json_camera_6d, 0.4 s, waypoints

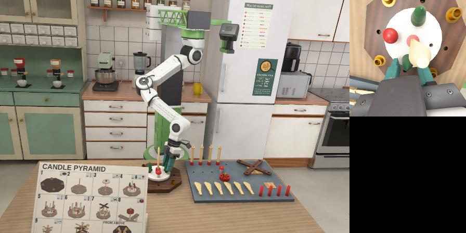R -41 263 1416, -27 94 22, -50 -34 80, 37. Base. Camera 834, 6 -93 -36
{"arm": {"position": [-0.041, 0.263, 1.416], "rotation": [-0.822, -0.108, -0.559, -0.499, -0.335, 0.799], "gripper": 0.037}, "base": [0.000, 0.000, 0.000]}

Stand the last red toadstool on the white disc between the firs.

{"arm": {"position": [-0.037, 0.223, 1.400], "rotation": [-0.821, -0.109, -0.560, -0.500, -0.336, 0.798], "gripper": 0.037}, "base": [0.000, 0.000, 0.000]}
